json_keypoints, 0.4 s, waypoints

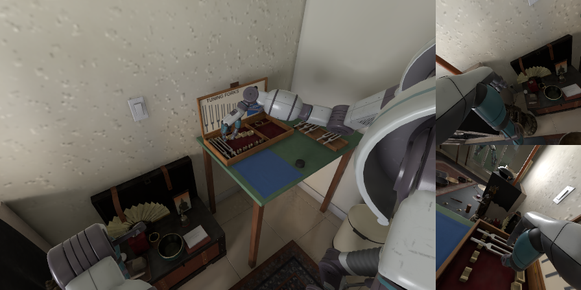R 753 -182 80, 5 14 -99, 34 93 15, 13, tips 21 35 153, 23 82 155, 9 55 84. L 563 544 160, 0 0 -100, -100 0 0, 119, tips 21 13 152, 30 -130 154, 6 -130 154. Base. Camera 147 517 748, 56 -56 -61, -73 -68 -5
{"right": {"points": [746.9, -198.9, 198.3, 747.8, -197.2, 77.2, 759.1, -166.7, 82.1], "thumb": [21.3, 35.3, 153.1], "index": [22.8, 82.3, 154.7], "middle": [9.0, 54.9, 84.2]}, "left": {"points": [562.6, 543.9, 280.2, 493.0, 543.7, 160.2, 632.0, 543.7, 160.2], "thumb": [21.4, 13.5, 151.9], "index": [29.9, -129.6, 153.6], "middle": [5.7, -130.1, 154.5]}, "base": [0.0, 0.0, 0.000]}

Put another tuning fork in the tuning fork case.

{"right": {"points": [678.7, -345.0, 201.6, 674.1, -344.5, 80.6, 698.1, -322.4, 84.2], "thumb": [21.5, 35.6, 153.1], "index": [22.8, 81.6, 154.6], "middle": [8.9, 55.1, 91.4]}, "left": {"points": [562.3, 543.2, 280.7, 492.7, 543.2, 160.7, 631.7, 543.2, 160.6]}, "base": [0.1, 0.0, 0.000]}
